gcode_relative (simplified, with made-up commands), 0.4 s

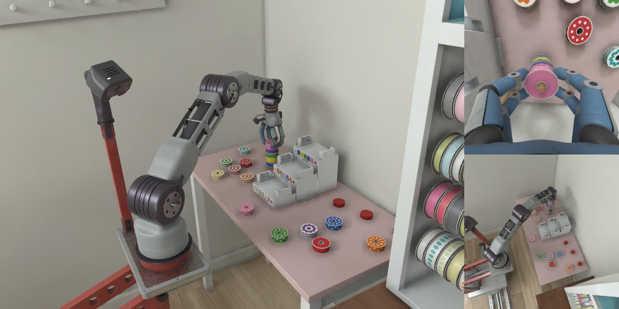R 924 376 125, 0 0 -100, -8 100 0, 40, tips 19 -28 146, 18 28 146, -18 28 146, -18 -28 146. Base. Camera 84 -997 856, 38 81 -44, 89 -45 -6

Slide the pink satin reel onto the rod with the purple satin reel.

G91 G1 X0.0 Y0.0 Z-1.0 A0.0 B0.0 C0.0 S43.4
M100 (thumb) 0.1 -5.1 1.1
M100 (index) 0.0 7.0 1.2
M100 (middle) 0.0 6.9 1.2
M100 (ring) 0.0 -7.0 1.2
